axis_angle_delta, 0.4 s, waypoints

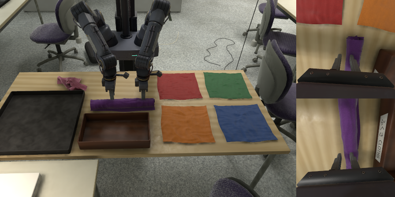R 587 -63 69, 0 0 -100, 100 -1 0, 26. L 578 110 57, 0 0 -100, 100 0 0, 26. Base. Camera 1567 88 927, -74 4 -67, 4 100 1

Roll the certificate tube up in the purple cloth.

right position: -0.6 0.4 -1.5; rotation: 0.42 0.88 0.23 0.1
left position: 0.0 0.0 -0.3; rotation: 0.14 0.99 -0.01 0.6; gripper: 2.6
base: 0.0 0.0 0.0
